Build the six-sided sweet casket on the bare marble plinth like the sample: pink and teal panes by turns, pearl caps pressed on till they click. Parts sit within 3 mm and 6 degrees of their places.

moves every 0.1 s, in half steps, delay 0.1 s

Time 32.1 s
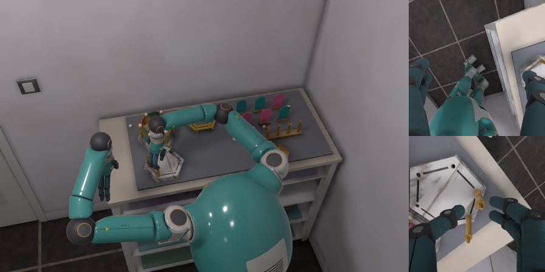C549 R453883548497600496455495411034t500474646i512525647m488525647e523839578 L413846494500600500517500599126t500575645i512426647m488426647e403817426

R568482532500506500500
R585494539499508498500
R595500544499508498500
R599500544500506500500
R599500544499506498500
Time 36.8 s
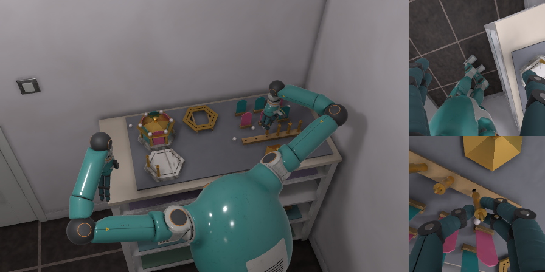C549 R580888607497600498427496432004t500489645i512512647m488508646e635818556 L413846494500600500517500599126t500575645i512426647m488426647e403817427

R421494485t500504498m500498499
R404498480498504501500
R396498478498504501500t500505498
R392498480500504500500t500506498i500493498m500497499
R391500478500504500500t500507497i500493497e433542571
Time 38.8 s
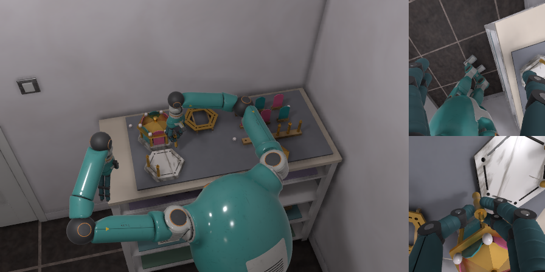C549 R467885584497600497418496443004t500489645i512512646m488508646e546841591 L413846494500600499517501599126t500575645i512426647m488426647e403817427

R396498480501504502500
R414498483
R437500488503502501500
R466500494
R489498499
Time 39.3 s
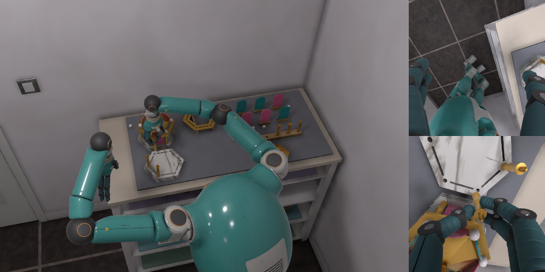C549 R445885579496600498417496445004t500489645i512512646m488508646e522839577 L412846494500600499517501599126t500575645i512426647m488426647e403817427

hold
Ri500492497m500496499
R500502500
R504510499497500503500
R506520498494500506500
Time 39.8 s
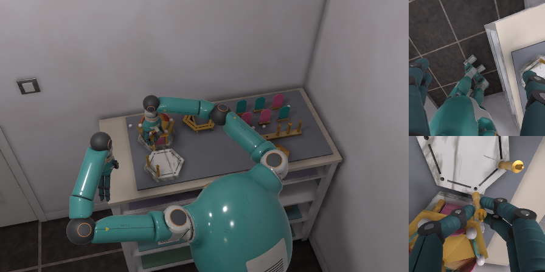C549 R444885579496600498417495445004t500489645i512512646m488508646e520839576 L413846494500600500517501599126t500575645i512426647m488426647e403817427

R506524500
R504524501497500503500t500506498i500493497m500498499
R502526499t500505498
R502528499
R500518500t500505498
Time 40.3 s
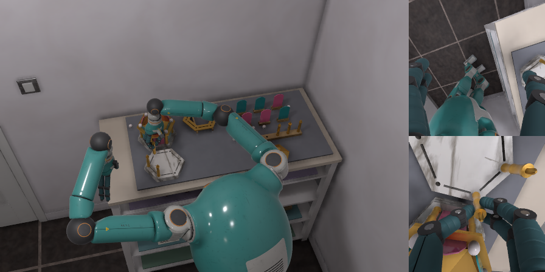C549 R445892579492600495417491445004t500489645i512512646m488508646e524844579 L413846494500600500517501599126t500575645i512426647m488426647e403817427

hold
hold
R500502500i500495498
R500504500t500501500i500498500m500499500
Rt500499500i500501500m500501500
Rt500498500i500502500m500502500
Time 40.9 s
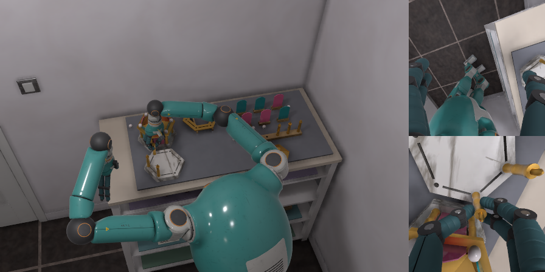C549 R445893579492600495417491445005t500489645i512512646m488508646e524845579 L413846494500600500517500599126t500575645i512426647m488426647e403817427

Rt500497500i500503500m500504500
Rt500496500i500504500m500505500
Rt500491500i500510500m500514500
Rt500492500i500507500m500511500
Ri500504500
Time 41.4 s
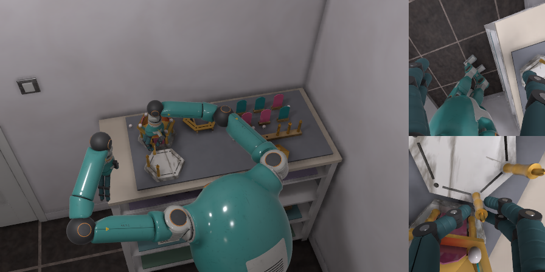C549 R445894579492600495417491445020t500481645i512520646m488517646e524845579 L413846494500600500517501599126t500575645i512426647m488426647e403817427

hold
R500492500t500495500i500504500m500504500
R500468500
R503446501
R514444504
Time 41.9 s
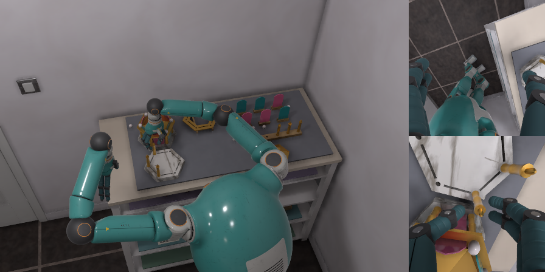C549 R445889579492600495417490445034t500474645i512525647m488525646e524844579 L413846494500600500517501599126t500575645i512426647m488426647e403817427

R530456507
R554468511499498498500
R575482515
R592494517501496497500
R602498520
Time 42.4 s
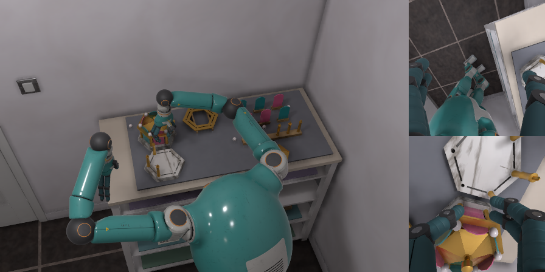C549 R459880582493600495417491444035t500473645i512526647m488525646e534839585 L413846494500600500517500599126t500575645i512426647m488426647e403817427

R604500522499496498500
R606500521499496498500
R606500521499496498500
R606500521499496498500
R604500522499496498500
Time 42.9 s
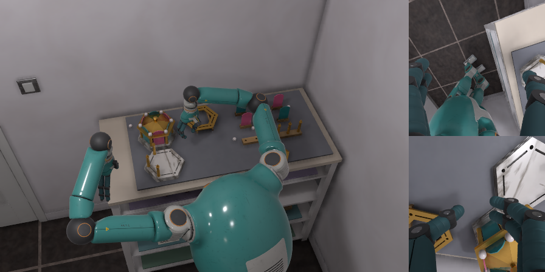C549 R488880588494600496419492441035t500473645i512526647m488525646e562840594 L413846494500600500517500599126t500575645i512426647m488426647e403817427

R604500522499496498500
R604500522499496498500
R604500522
R604500522501496497500
R604500522
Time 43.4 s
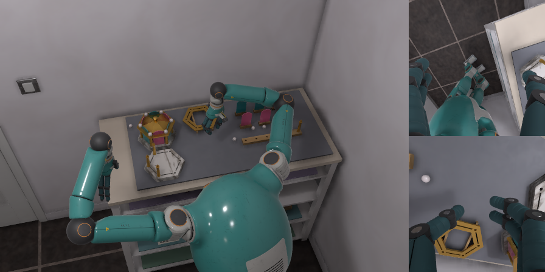C549 R517880594494600496421493439035t500473645i512526647m488525646e590839593 L413846494500600500517500599126t500575645i512426647m488426647e403817427

R604500522500496500500
R604500522499496498500
R604500522501496497500
R604500522
R604498522502496499500
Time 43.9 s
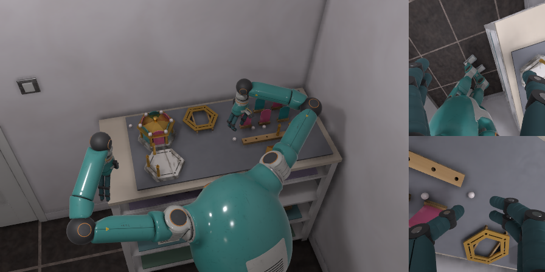C549 R546880600495600496424494436035t500473645i512526647m488525646e617833580 L413846494500600500517500599126t500575645i512426647m488426647e403817427

R606500521
R604500522499496498500
R604500522499496498500
R604500522501496497500
R603500522
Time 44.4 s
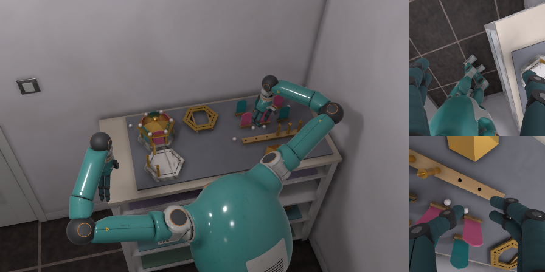C549 R575880606496600496426495433035t500473645i512526647m488525646e633821561 L413846494500600500517500599126t500575645i512426647m488426647e403817427

R593500519502498499500e519478456
R580504517502496499500
R550514511
R527522506
R510514503
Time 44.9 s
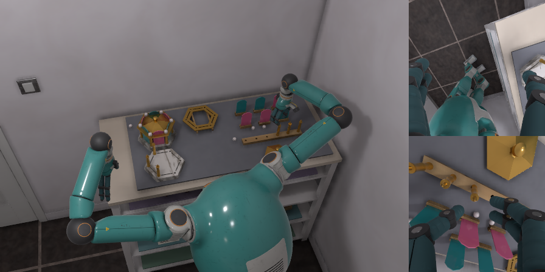C549 R595882611496600497428495431035t500473645i512526647m488525646e637815550 L413847494500600499517501599126t500575645i512426647m488426647e403817426

R503504501
hold
hold
R499524498t500504500i500495500m500495500
R499548498t500511500i500488500m500489500
R499552498t500511500i500488500m500489500
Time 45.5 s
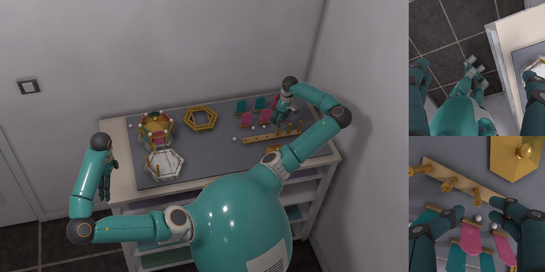C549 R596887611497600497428496431031t500475645i512524647m488523646e637814550 L413846494500600500517500599126t500575645i512426647m488426647e403817426

R499542498t500511500i500489500m500489500
R499526498t500503499i500497499m500497499
R500512500t500502500i500497500m500498500
Rt500501500m500499500
Rt500505499i500496499m500496499
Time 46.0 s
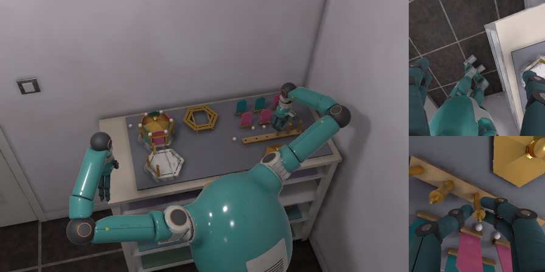C549 R596895610497600497428496431010t500486645i512512646m488513646e636815552 L413846494500600500517501599126t500575645i512426647m488426647e403817426

R500500500t500500501i500499500m500499500
Rt500503499i500497499m500498499
Rt500506497i500495498m500496498
Rt500508497i500494498m500495498
hold
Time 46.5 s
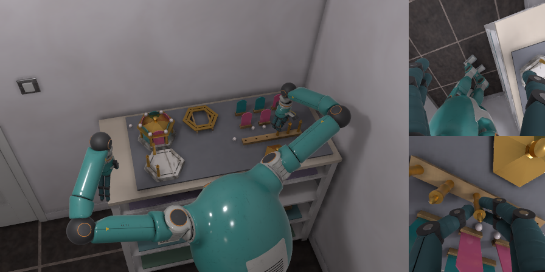C549 R596895610497600497428496431006t500488645i512511646m488511646e636815552 L413846494500600500517501599126t500575645i512426647m488426647e403817426

Rm500494498
hold
Ri500494498
R500496500t500507497
R500478500
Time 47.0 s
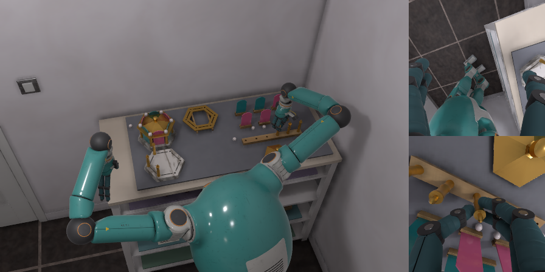C549 R596895610497600497428496431005t500488645i512510646m488511646e636815552 L413846494500600500517501599126t500575645i512426647m488426647e403817426

R498460501
R490460495
R475472489500498500500
R452486478499496498500
R430494467498494501500
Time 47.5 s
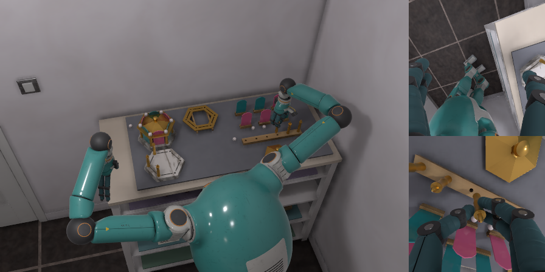C549 R592887609497600497428496431005t500489645i512509646m488511646e637814550 L413846494500600500517501599126t500575645i512426647m488426647e403817426

R413498460498492501500
R403498457500492500500
R402500453500492500500
R402500453498492501500
R402500455498492501500
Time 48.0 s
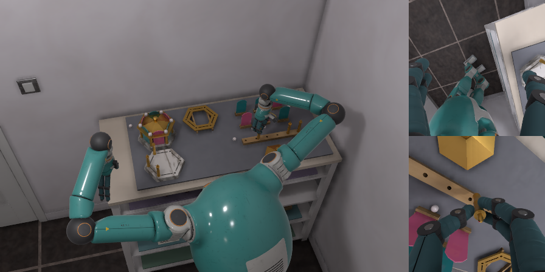C549 R567886597498600497433496426005t500489645i512509646m488511646e633819559 L413846494500600499517501599126t500575645i512426647m488426647e403817426

R402498455498492501500
R400498454498494501500e439548576
R400500454499494503500e425540572
R401498456501492502500
R402498455500492500500
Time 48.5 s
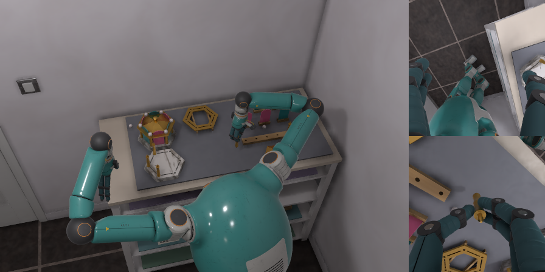C549 R540886584498600496439496421004t500489645i512509646m488511646e618832579 L413846494500600499517501599126t500575645i512426647m488426647e403817427

R402500455498492501500
R402500453498492501500
R402500453500492500500
R402498453500492500500
R402498455501492502500
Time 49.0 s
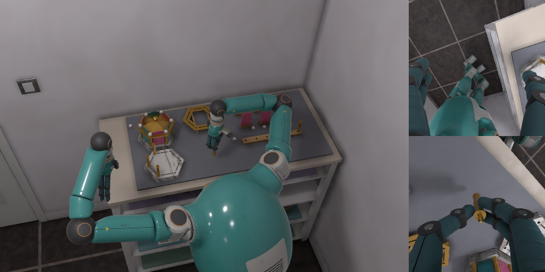C549 R513886572498600496445496417004t500489645i512509646m488511646e588841593 L413846494500600499517501599126t500575645i512426647m488426647e403817427

R402498455499492503500
R401500456498492501500
R402500455500492500500
R402498455501492502500
R406498458501492502500
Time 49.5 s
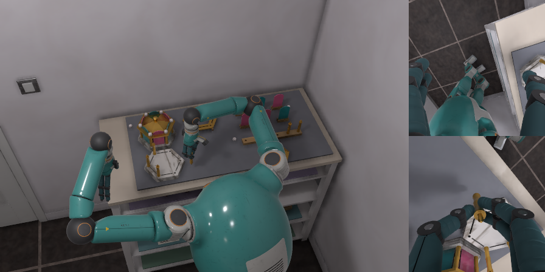C549 R486885559499600496451496413004t500489645i512509646m488511646e556843593 L413846494500600499517501599126t500575645i512426647m488426647e403817427

R423500465501494502500
R442500473501496502500
R468498486
R490500495
hold
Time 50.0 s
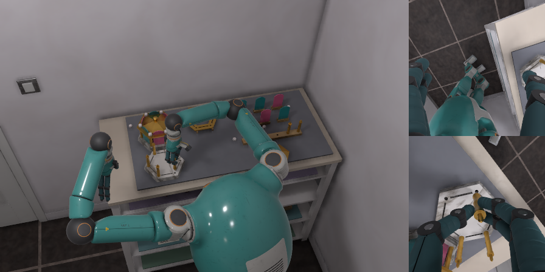C549 R470885551499600496455496411004t500489645i512509646m488511646e537842587 L413846494500600499517501599126t500575645i512426647m488426647e403817427

hold
R501508502498500501500
R501518502496500501500
R501524502
R502524499
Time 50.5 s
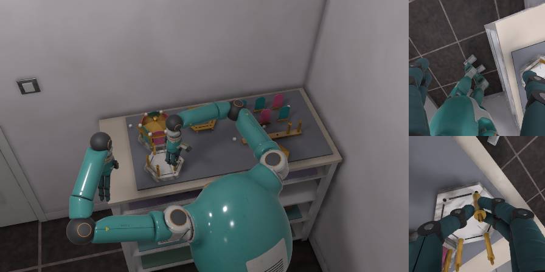C549 R470888552498600494455494411004t500489645i512509646m488511646e538844587 L413846494500600500517501599126t500575645i512426647m488426647e403817426

R501526497
R500528500
R498518501
R500506500
hold
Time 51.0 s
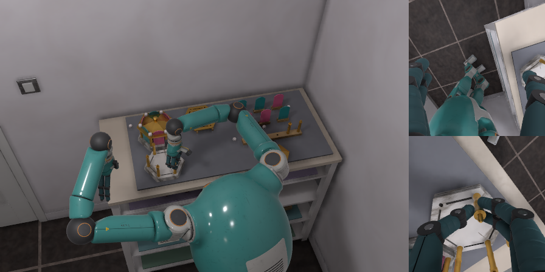C549 R470893552498600494455494411004t500489645i512509646m488511646e538848588 L413846494500600500517501599126t500575645i512426647m488426647e403817426

hold
R500502500t500505498i500497499m500496499
Rt500502500i500499500m500499500
Rt500499500i500501500m500501500
Rt500498500i500502500m500502500
Rt500496500i500503500m500503500
Rt500496500i500505500m500504500
Rt500491500i500511500m500510500
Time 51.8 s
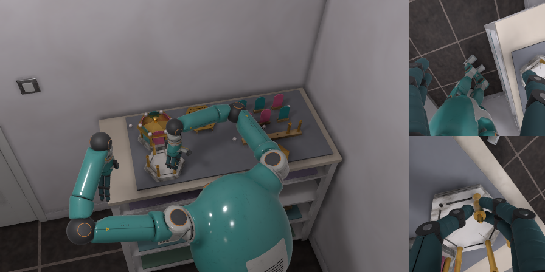C549 R470894552498600494455494411009t500486645i512511646m488513646e538848588 L413846494500600499517501599126t500575645i512426647m488426647e403817427

Rm500507500
R500500500
R500496500t500496500i500504500m500503500
R500472500t500495500i500505500m500504500
R501448502
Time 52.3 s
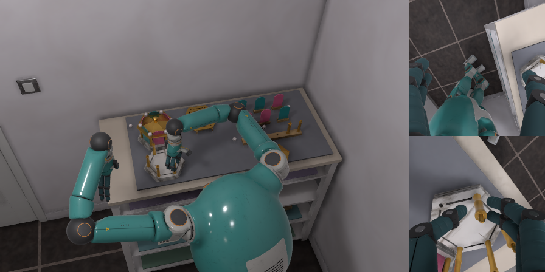C549 R470893552498600494455494411028t500477645i512522646m488522646e538848588 L413846494500600500517501599126t500575645i512426647m488426647e403817427

R510444505
R525452511
R545468521500502500500e546470516
R563482529500504500500e571462522
R582492536500506500500e591474524
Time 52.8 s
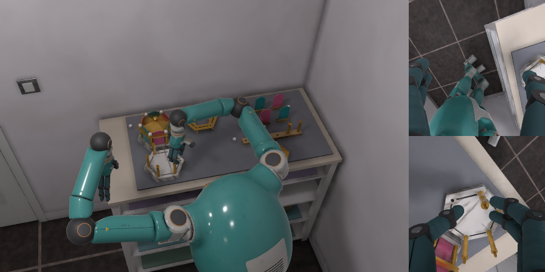C549 R476881554497600495455494411035t500473645i512526646m488525646e543840589 L412846494500600500517500599126t500575645i512426647m488426647e403817426

R594498540499508498500e603492522
R597502543499508498500
R597502543499506498500
R598500545500506500500
R598500545500508500500
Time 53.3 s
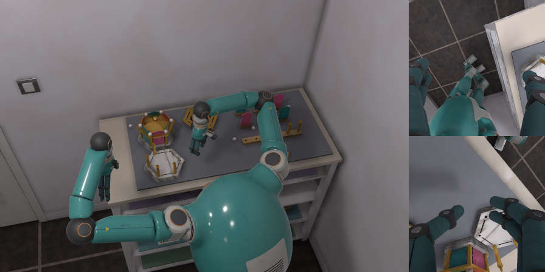C549 R500880565497600495449494414035t500473645i512526646m488525646e571837594 L413846494500600500517500599126t500575645i512426647m488426647e403817426

R599502543499508498500
R599500543501506497500
R597500543501506497500
R597500543500506500500
R597502543500506500500
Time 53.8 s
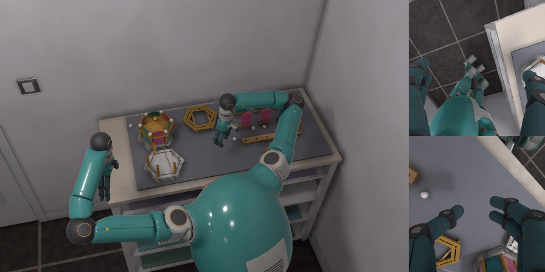C549 R527881577497600495443494418035t500473645i512526646m488525646e603834588 L413846494500600500517500599126t500575645i512426647m488426647e403817426

R598502545501508497500
R596500546502508499500
R597500543500508500500
R597500543500506500500
R598500545501506497500
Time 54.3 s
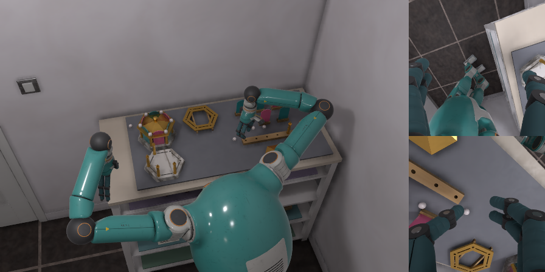C549 R554881590496600495438494422035t500473645i512526646m488525646e627825569 L413846494500600500517500599126t500575645i512426647m488426647e403817426

R598500545501508497500
R597502543502508499500
R597500543502506499500
R598500545502506499500e515486463
R597502543502506499500
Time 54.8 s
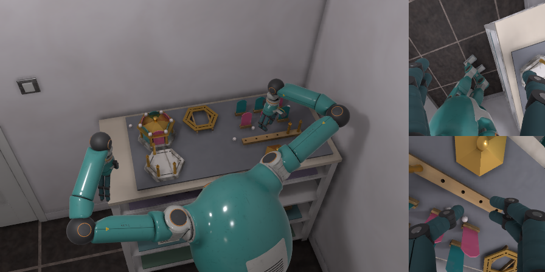C549 R581881602496600496433495426035t500473645i512526646m488525646e636815552 L413846494500600500517500599126t500575645i512426647m488426647e403817426

R595502544502506499500
R589502539499506498500
R574504532499506498500
R549512521
R527520512502502499500
